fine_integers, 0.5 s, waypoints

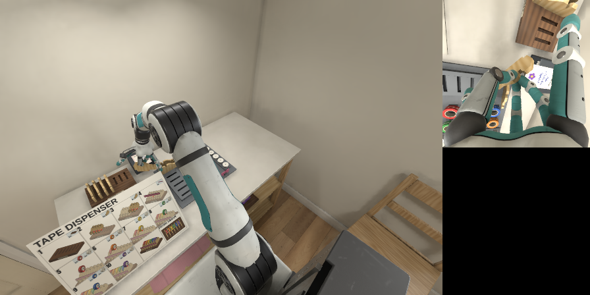R 728 9 929, 18 21 -96, 77 -63 0, 4, tips 0 -10 146, 100 -33 140, 6 8 146, -5 8 147, -95 -31 142. Base. Camera 4 130 1599, 54 -50 -68, -67 -74 0
72779,885,92901,-27108,-12844,-3891,440,0,-1033,14586,10034,-3283,13968,613,837,14638,-544,826,14698,-9522,-3107,14239,0,0,0

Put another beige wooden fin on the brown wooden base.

78889,11184,92902,-30329,-4010,-4747,1198,0,1400,12846,9978,-3282,13973,-791,-1000,13031,851,-1228,13001,-8989,-2966,14495,-1,-1,0
